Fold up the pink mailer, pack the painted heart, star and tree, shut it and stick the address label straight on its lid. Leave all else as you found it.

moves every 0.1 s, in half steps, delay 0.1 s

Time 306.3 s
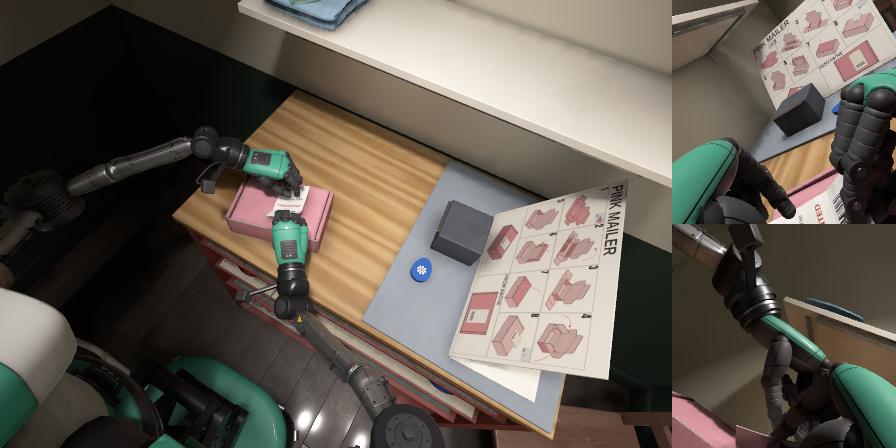C560 R478675355490550586494413550000t517543623i517553625m506545563r490543556l478542551e529635241 L484670370542591496410542507000t515464624i516442625m506456574r490459566l478461559e364650347

L499526499
L500524500
L500524500t500501501
L500520500
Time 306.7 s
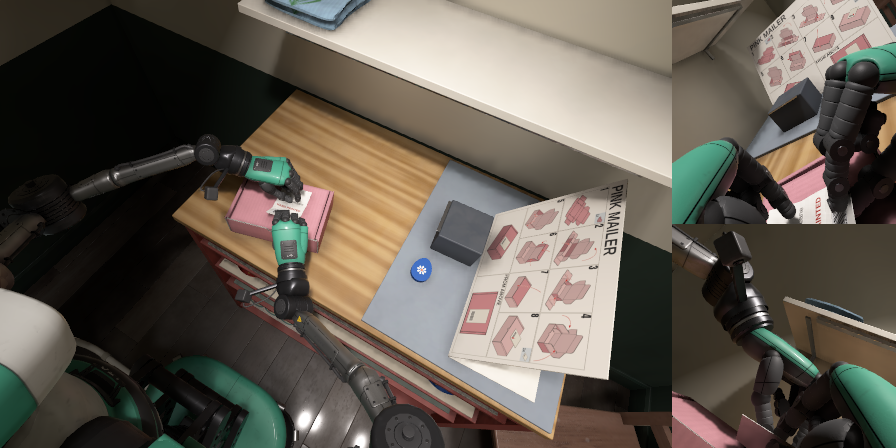C560 R478675355491550586494413550000t518542623i517553625m506545563r490543556l478542551e529635241 L484675370542590496410543507000t515461623i516442625m506456574r490459566l478461559e364653346

Lt500506502
Lt499509503
Lt499511503
Rt501508497i501491496 Lt499512503
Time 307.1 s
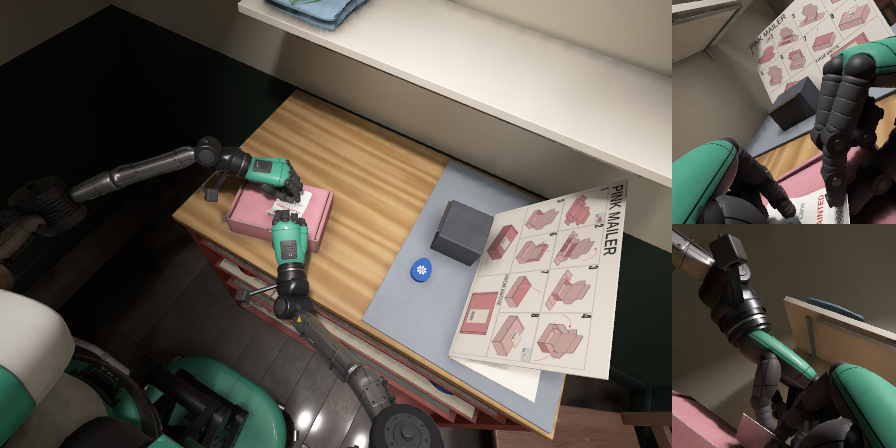C560 R478676355491550586494414550000t518541624i517553624m506545563r490543556l478542551e529635241 L484675370543590496410543507000t516458622i516442625m506456574r490459566l478461559e364653346

R500494500t500503499i500497499 Lt498514503
R500490500t500499500i500501500 Lt498515504
R501490501t500499500i500502500 Lt498516504
R501490501t500499499i500503500 Lt498516504
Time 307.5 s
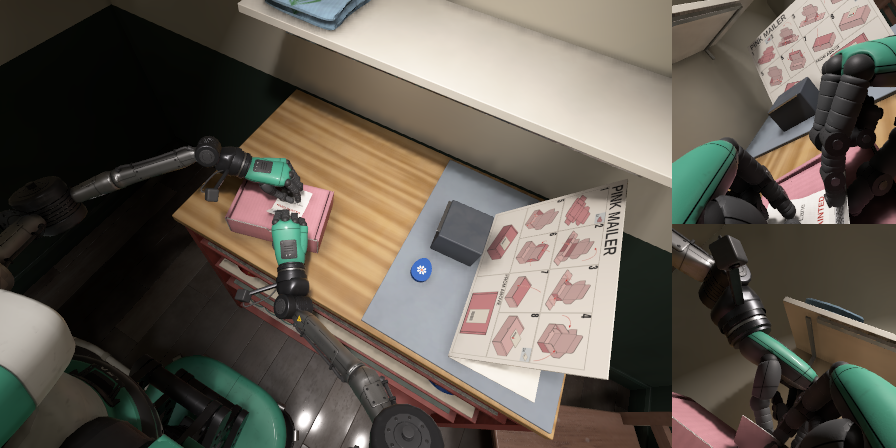C560 R478675355490550586494414550000t518538624i517553624m506545563r490543556l478542551e529635241 L484675370543590496410543507000t516459623i516442625m506456574r490459566l478461559e364653346

R501490501i500504500 Lt498517504
R501490501t500496499i499507501m500500502r500499501l500499501 Lt498518503
Rt499494499i499508501r500500503 Lt498519503
R501494499t497493499i498507501m500499507r500498506l501498505 Lt498520503
